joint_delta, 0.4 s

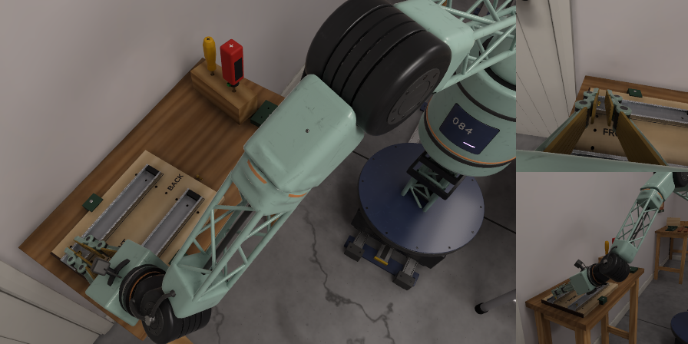R joints 8 69 73 -86 55 133, 1034 -427 64, 19 -85 -49, -97 -23 2, 16. Torso joints 147. Base. Camera 973 46 907, -35 -35 -87, -70 71 0

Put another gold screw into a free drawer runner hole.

R515420598609443153500 B500500500
